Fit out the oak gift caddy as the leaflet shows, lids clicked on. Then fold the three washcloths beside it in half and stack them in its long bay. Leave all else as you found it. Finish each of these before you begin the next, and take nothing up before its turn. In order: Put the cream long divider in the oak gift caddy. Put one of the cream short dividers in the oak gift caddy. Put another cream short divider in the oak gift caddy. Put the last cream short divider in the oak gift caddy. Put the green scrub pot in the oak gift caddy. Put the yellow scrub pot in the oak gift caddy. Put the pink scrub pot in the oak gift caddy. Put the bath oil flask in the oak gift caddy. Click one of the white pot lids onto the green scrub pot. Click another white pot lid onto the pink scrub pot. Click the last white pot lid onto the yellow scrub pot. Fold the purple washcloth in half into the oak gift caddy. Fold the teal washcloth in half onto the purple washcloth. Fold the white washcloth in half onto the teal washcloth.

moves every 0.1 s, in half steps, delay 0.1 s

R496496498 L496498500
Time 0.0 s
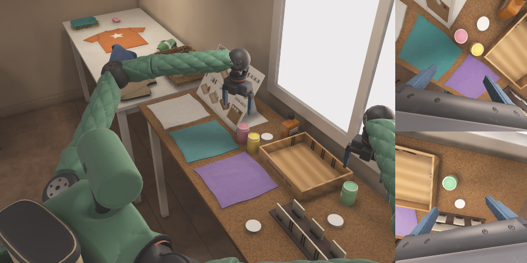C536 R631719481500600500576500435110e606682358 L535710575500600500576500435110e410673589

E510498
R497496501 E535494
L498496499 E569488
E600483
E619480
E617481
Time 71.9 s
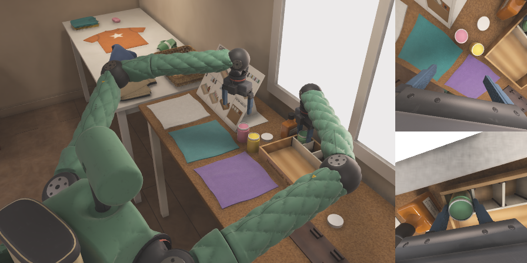C536 R607750574500600500540500408053e594687447 L534710575500600500576500435110e410673589

hold
hold
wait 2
R498498499500500500515
hold
hold
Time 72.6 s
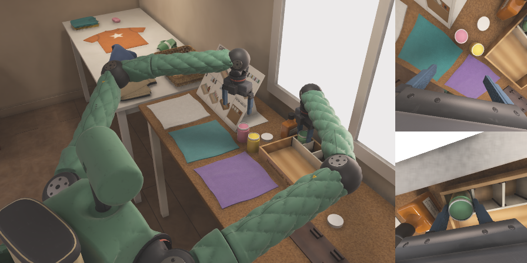C536 R607750574500600500540500408053e595687446 L534711576500600500576500435110e410673589

hold
hold
hold
R499478497 L499498497500496500500
R499460497 L502500496500490500500
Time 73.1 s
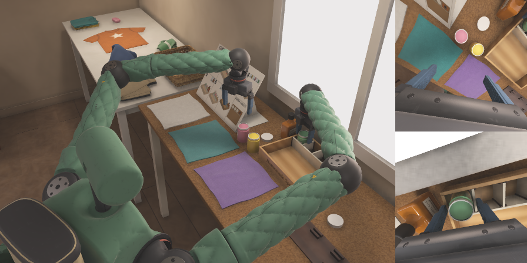C536 R607750574500600500540500408068e595687446 L534711576500600500576500435110e410673589

R498438492 L506506497500482500500
R498426483e491478509 L513510498501476498496
R502434455 L515514497501472498500
R502454426500498500500 L515514497500470500496
R506478405 L516514495500472500500
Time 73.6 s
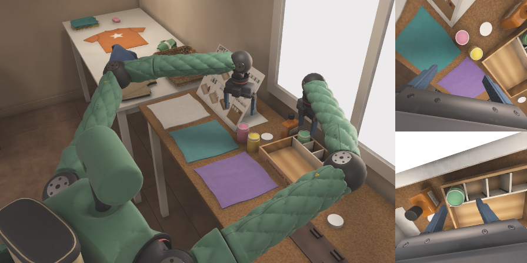C536 R608736568500600501540500408068e595680442 L537714575500600500587500451102e412673589

R506486398e532500422 L516516495500472500495
R506492398497498501500e527502421 L515516497500472500500
R504490397e526504420 L514518499500472500496
R503490399e523508421 L514518499500472500500
R504492397500498500500e522512419 L514518499500472500496
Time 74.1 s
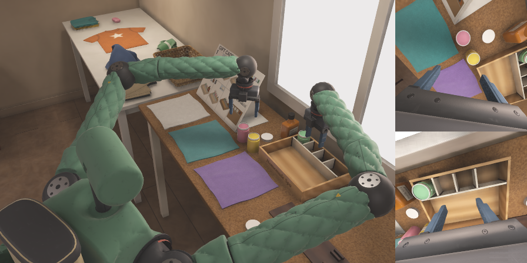C536 R609733542500600500541500409068e603678418 L542718575500600500597500475093e415674588

R502492401e518512418 L515516497501474498500
R502490401e514510421 L515516497501474498496
R503490399e511512422 L514518499500472500500
R502492401497498501500e508516422 L513518501500472500496
R502492401e507518421 L513518501500472500500e528508495
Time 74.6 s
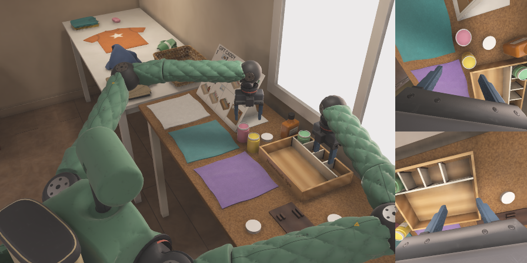C536 R610731516500600501542500409068e608679391 L546724575500600500600500499081e420674587

R502492401499498502500e503520420 L513518498500474500496e528508495
R503490399e500520418 L513518498500472500500e528510495
R503492399500498500504e499522419 L512520500501472498500e527514497
R501492402 L512524500501474498500e526516498
R500492404498500499508 L512534500500476500500e529520498
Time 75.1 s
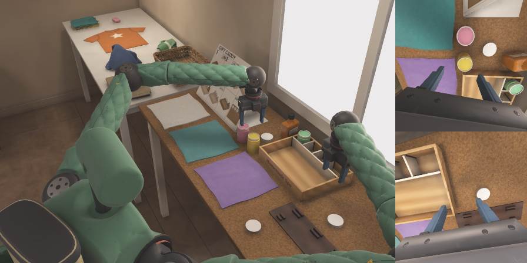C536 R612730490500600501544501410070e608683366 L550729574500600500597500524077e423675586

R500494413497500501500 L509540500500480500500
R499496427 L506538501500484500497
R498496442 L503532499499488497497
R497496460 L501520498501490498500
R498496478 L498508499
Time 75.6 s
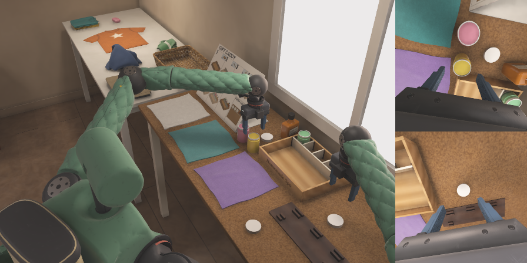C536 R612730471500600500544500410076e605690346 L553739574500600500592500539074e426678587

R498496492500500500503 L498500499500498500500
hold
hold
hold
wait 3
R496496503 L496496500
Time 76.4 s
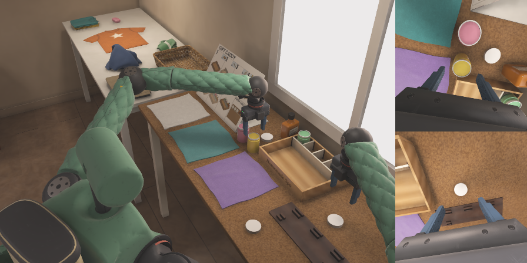C536 R612730469500600500544500410079e604691344 L553740574500600500591500541074e426679587

L494494499
hold
hold
hold
L497506501
L497516501
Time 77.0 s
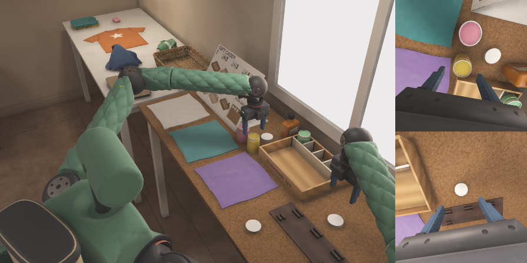C536 R612730469500600500544500410079e604691344 L553740574500600500591500541074e426679587

L497528501
L499534502e518522501
L499538502e518522501
L497532501
L497524501
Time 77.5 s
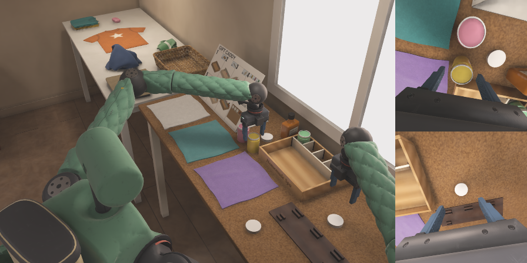C536 R612730469500600500544500410079e604691344 L553748575500600500591500541074e427682587

L497516501
R496496500 L498508499
hold
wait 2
L496498500500500500460
L496498500500500500460
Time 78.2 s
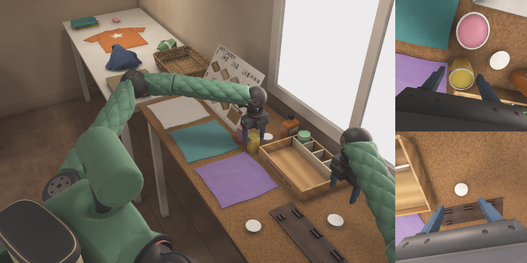C536 R612730469500600500544500410079e604691344 L553752575500600500591500541074e427684588

L497496501498500499460
L498496499498500499460
L498498499500500500460
L496498498500500500490
L496496498500500500490
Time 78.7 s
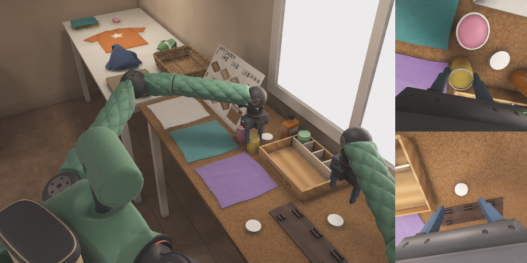C536 R612730469500600500544500410079e604691344 L553752575500600500591500541053e427684588

L497496501500500500490
hold
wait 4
L496482498
L496466498
L498446499e509482491
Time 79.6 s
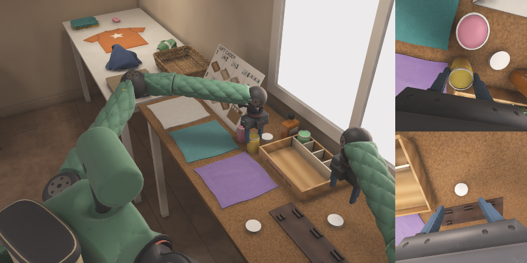C536 R612730469500600500544500410079e604691344 L553751575499600500591501541053e427684588

L498432499e511474488
L498420499
L502420496500502500500
L508436493501512498500
L516460488500522500500
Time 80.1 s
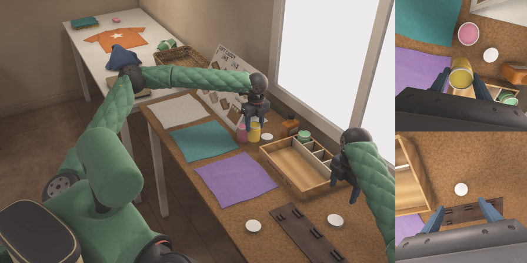C536 R612730469500600500544500410079e604691344 L553734574500600500592500540053e427676586

L517476489500530500500
L518484487500536500500e536504488
L518490485500538500500
L520492484500538500500
L522494485501538498500
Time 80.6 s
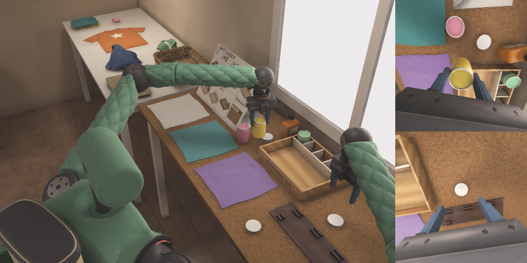C536 R612730469500600500544500410079e604691344 L558729571500600500599500514053e432675583

L522496485501538498500
L522496485500536500500
L522494485500536500500
L523494483500538500500e540512485
L523494483500538500500e541510484
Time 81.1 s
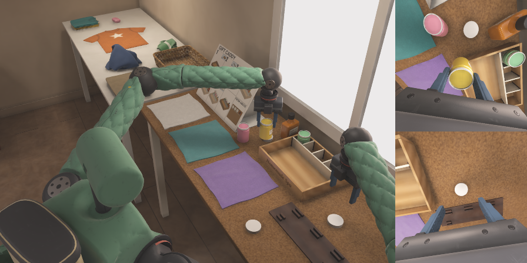C536 R612730469500600500544500410079e604691344 L565728567500600500598500480053e439678582

L523494483500538500500e541514484
L522496485501538498500e540518485
L523496483501538498500e540518485
L524494486500538500500e541516484
L524494486500538500500e545514481
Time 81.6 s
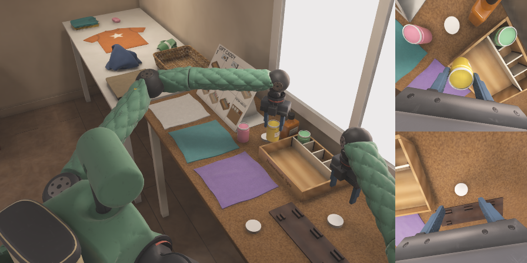C536 R612730469500600500544500410079e604691344 L572728563500600500585500448053e445679579

L524494486500536500500
L524494486501536498500
L525496484501538498500
L525496484500538500500
L521496487500536500500
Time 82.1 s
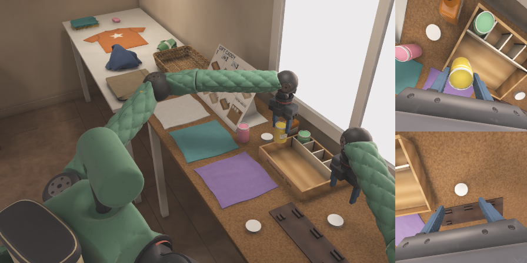C536 R612730469500600500544500410079e604691344 L579728559501600501563500422053e452681575

L512496491500522500500
hold
L497494501
hold
L498494499500504500500
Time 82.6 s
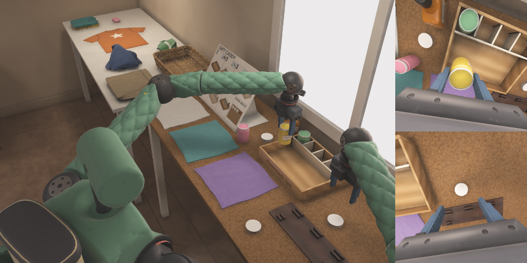C536 R612730469500600500544500410079e604691344 L582728558500600500549500413053e456682574

L510496494500516500500e525506484
L520496488500528500500
L527496485500536500500
L528496486501538498500
L527496488501538498500
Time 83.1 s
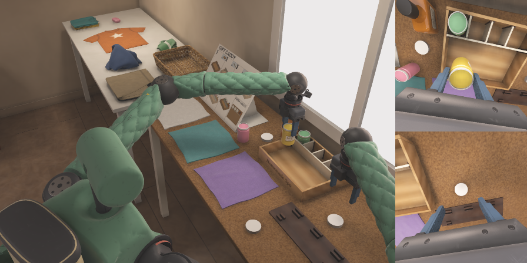C536 R612730469500600500544500410079e604691344 L586728556500600500533500406053e460683571

L526496487500538500500
L527496488500538500500e545512468
L528496486500538500500
L531496485501538498500
L530498487501538498500
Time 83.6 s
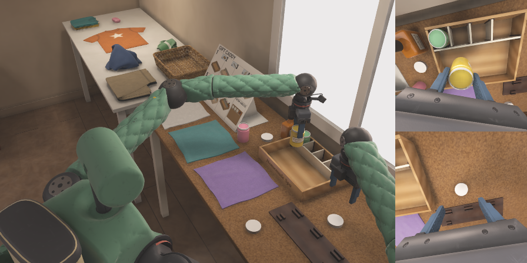C536 R612730469500600500544500410079e604691344 L595728553500600500499500400053e468684566

L529496489500536500500
L529494489500538500500
L530496487501538498500
L529498489501538498500e548512458
L529498489500538500500
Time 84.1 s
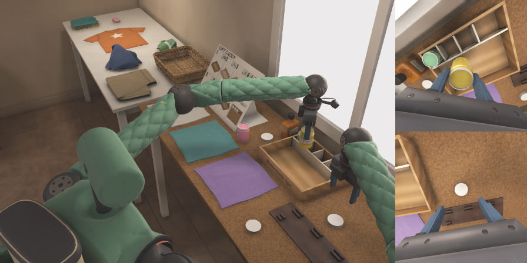C536 R612730469500600500544500410079e604691344 L603728550501600500466500406053e476687559

L529494489500536500500
L529496489501538498500
L527496488501538498500
L526498489500538500500
L527498488502536501500
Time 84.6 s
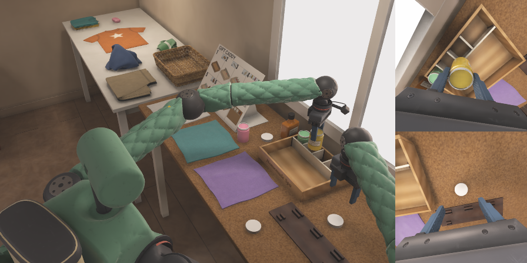C536 R612730469500600500544500410079e604691344 L612728547501600500436500423053e484688551

L526502489503534499500e546514445
L522504489501532498500e546514450
L515512494501520498500e538520459
L510522494e535528465
L504522497e526526473
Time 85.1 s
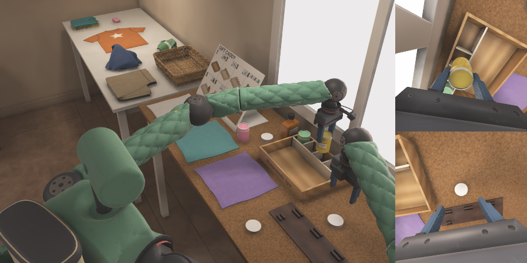C536 R612730469500600500544500410079e604690344 L619730544500600500417500444053e491690544

L501516498
L498506499
hold
hold
L496496498
L496500498
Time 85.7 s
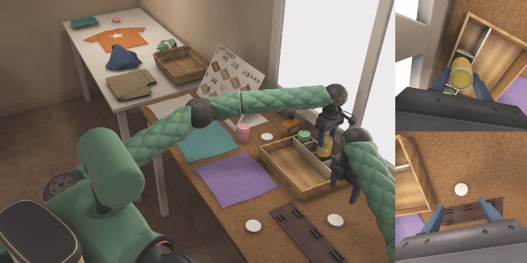C536 R612730469500600500544500410079e604690344 L620735544501600501417501444053e492692543

L496506498497502501500
L495508497
L495508497
L496506500
L496508500
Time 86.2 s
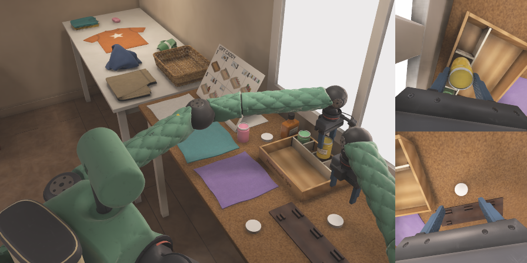C536 R612730469500600500544500410079e604690344 L620737543500600499417500445053e492694543

L496508498
L496506498
L496506500
L496508500
L496508500
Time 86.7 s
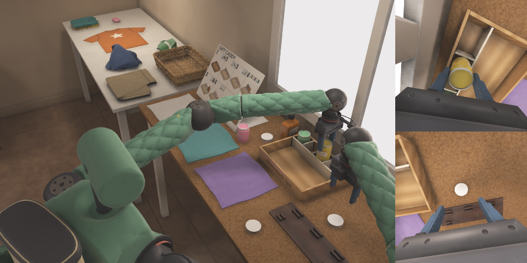C536 R612730469500600500544500410079e604690344 L620740543500600499417500445053e492695544

L496508500
L496506500
L496508500
L496508500
L496508500
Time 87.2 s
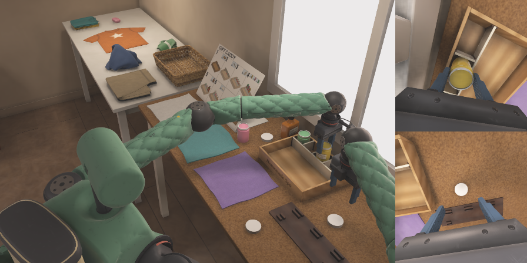C536 R612730469500600500544500410079e604690344 L620743543500600499417500445053e492697545

L496506498
L496506498
L496506498
L496508500
L496508500e519510478
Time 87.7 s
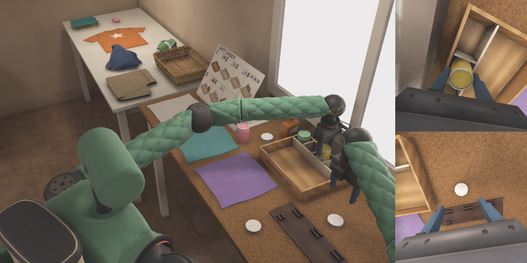C536 R612730469500600500544500410079e604690344 L620746543500600499417500445053e492699545

L496508500
L496504498
L496506500
L496508500
L496508500
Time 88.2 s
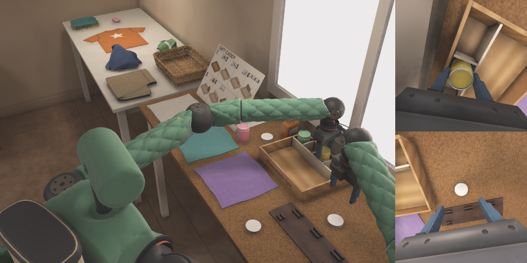C536 R612730469500600500544500410079e604691344 L620749543500600499417500445053e492699546

hold
L496496500
hold
hold
hold
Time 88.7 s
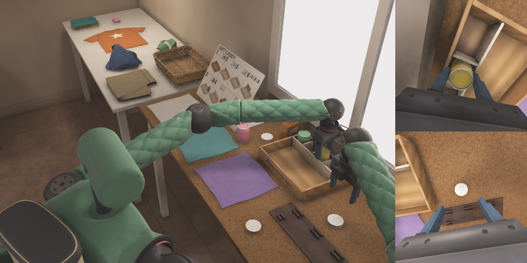C536 R612730469500600500544500410079e604691344 L620750543500600499417500445053e492700546

L496496498
hold
L498496499500500500513
hold
hold
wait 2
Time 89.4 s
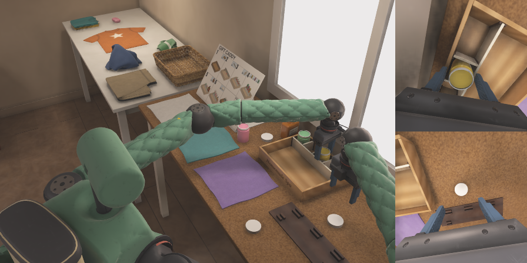C536 R612730469500600500544500410079e604691344 L620750543500600500417500445066e492700545

hold
L496480500
L496460500
L491436500
L485426503500498500500
L465434513500486500500e489472503
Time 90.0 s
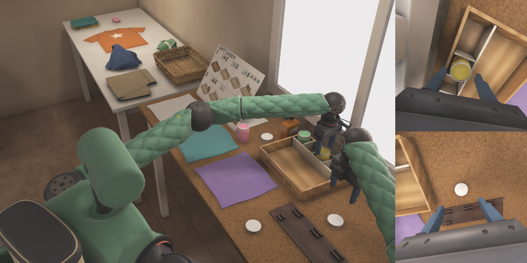C536 R612730469500600500544500410079e604691344 L620741544500600500417500445066e492697545

L443454521500474500500
L424474531500466500500
L414488535500462500500
L414496535500462500500e439504560
L413496534500462500500e437500557
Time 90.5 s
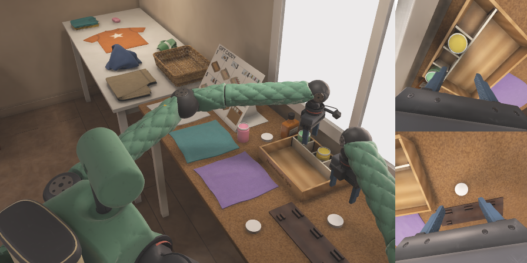C536 R612730470500600500544500410079e604690344 L603733550501600500434501425066e478690558

L410494535499460502500e434498553
L410494535497460501500
L414496537497462501500
L414498540499462502500
L418498542499460502500e439504537
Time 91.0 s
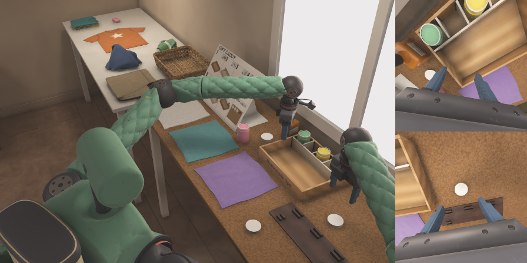C536 R612730469500600500544500410079e604691344 L581733560501600500463500407066e457688575

L421498543500462500503e440502533
L422498551500466500500e440502531
L422500560500470500505e438508530
L424502568499472502500e437508527
L429502571499474502500
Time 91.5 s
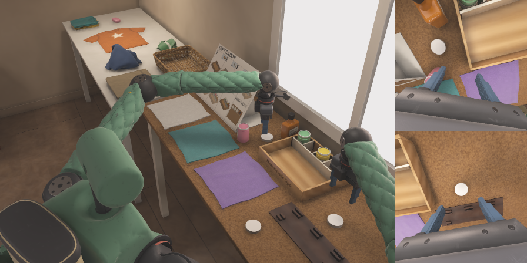C536 R612730469500600500544500410079e604691344 L561733573501600501494501400071e436687585

L430502573500472500500
L433506573500474500503
L442512564500478500500e457514515
L455520548500482500500
L475528525
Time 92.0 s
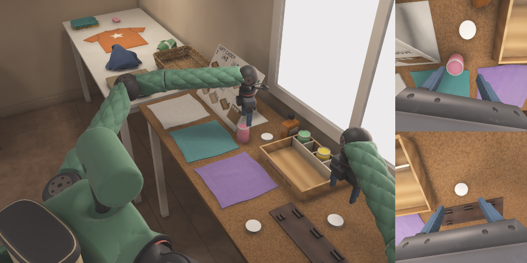C536 R612730469500600500544500410079e604691344 L545736591500600500516500401074e419689591

L491530509
L498520499
hold
hold
hold
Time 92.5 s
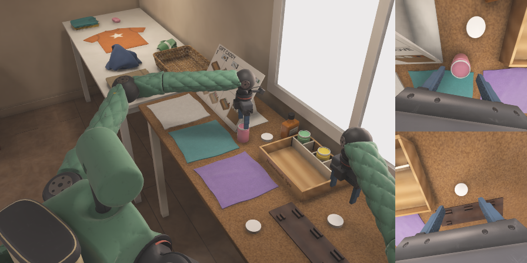C536 R612730469500600500544500410079e604691344 L544742593500600500519500402074e416692593

L496508500
L494520499
L494534499
L494536499
L494534499e511520501
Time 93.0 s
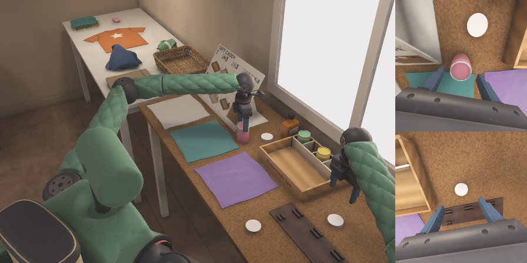C536 R612730469500600500544500410079e604691344 L543747593500600500519500402074e416694593

L494524499e512514500
L494512499
L496502500498500499500
hold
hold
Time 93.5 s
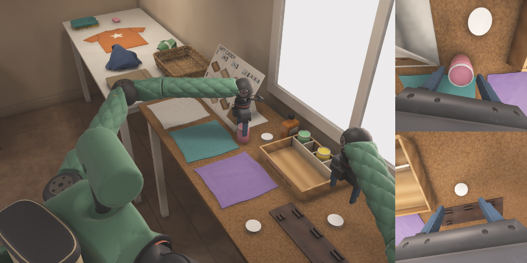C536 R612730469500600500544500410079e604691344 L542751593500600500519500402074e415697594

L498498499500500500460
L498498499500500500460
L496498498500500500460
L496496500500500500460
L496496500500500500460
L497496501500500500490
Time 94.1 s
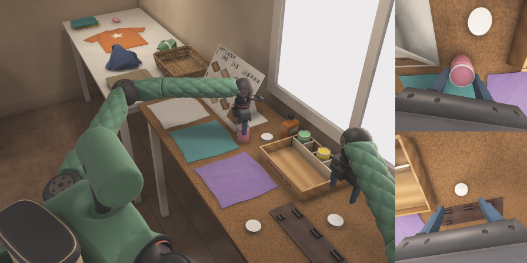C536 R612730469500600500544500410079e604691344 L542752593500600500519500402053e415697594

L498496499500500500490
L498496499500500500490
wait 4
L498482499
L496466498
L496444498
L496430498e518474492
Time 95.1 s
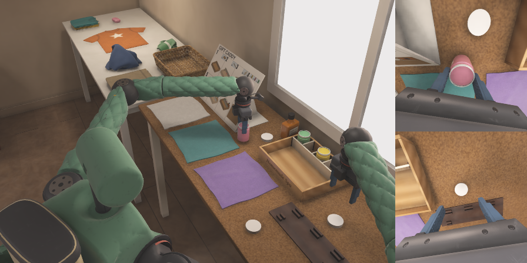C536 R612730469500600500544500410079e604691344 L543749593500600500519500402052e415696594

L499418497e517466489
L504414493500498500500e521464487
L518426480500490500500
L534440466500482500500
L548466454500476500500
